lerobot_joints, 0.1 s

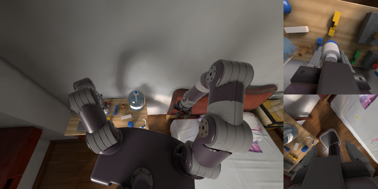R joints 0 23 30 116 -1 11 20, 357 -189 1087, -1 -1 -100, -32 -95 1, 94. L joints 43 59 48 60 -1 14 152, 338 450 884, 0 1 -100, -23 97 1, 55. Torso joints 934. Base. Camera 12 17 1796, 53 11 -84, 21 -98 0
{"right_j1.pos": 0.2, "right_j2.pos": 22.9, "right_j3.pos": 30.3, "right_j4.pos": 115.7, "right_j5.pos": -1.2, "right_j6.pos": 11.3, "right_j7.pos": 19.9, "right_grip.pos": 100, "left_j1.pos": 43.1, "left_j2.pos": 58.5, "left_j3.pos": 47.6, "left_j4.pos": 59.8, "left_j5.pos": -1.4, "left_j6.pos": 13.6, "left_j7.pos": 151.7, "left_grip.pos": 59, "t1.pos": 933.5, "forward.pos": 0.0, "left.pos": 0.0, "turn_left.pos": 0.0}

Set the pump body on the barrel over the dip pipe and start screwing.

{"right_j1.pos": 0.2, "right_j2.pos": 22.9, "right_j3.pos": 30.3, "right_j4.pos": 115.8, "right_j5.pos": -0.9, "right_j6.pos": 11.2, "right_j7.pos": 19.6, "right_grip.pos": 100, "left_j1.pos": 36.1, "left_j2.pos": 50.7, "left_j3.pos": 49.0, "left_j4.pos": 65.5, "left_j5.pos": 0.5, "left_j6.pos": 14.6, "left_j7.pos": 151.3, "left_grip.pos": 49, "t1.pos": 933.6, "forward.pos": 0.1, "left.pos": 0.1, "turn_left.pos": 0.0}
